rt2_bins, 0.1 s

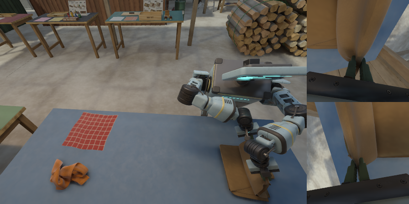R 442 69 959, 10 50 -86, 12 -87 -48, 7. L 645 96 962, 21 53 -82, -13 85 52, 11. Base. Camera 966 -372 1736, -67 -18 -72, -23 97 -4

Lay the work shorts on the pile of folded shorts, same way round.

0 129 122 120 124 127 128 242 129 122 120 124 128 128 236 128 128 128
